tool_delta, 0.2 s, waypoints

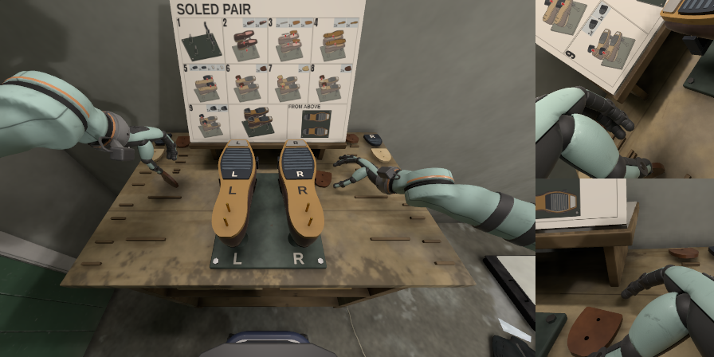R 201 388 340, -74 65 18, 23 0 97, 81, tips 15 1 105, 18 79 105, 3 118 93. L -238 294 296, 0 100 0, -27 0 -96, 33, tips 13 -16 105, 18 -62 106, 4 -62 105. Base. Head 0 33. Camera 421, 0 76 65, 100 0 0

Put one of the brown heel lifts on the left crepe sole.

R500500500t500500500i500500500m500502499 L474489516500500517501t500501500i500500500m500500500 B500500500 E499499
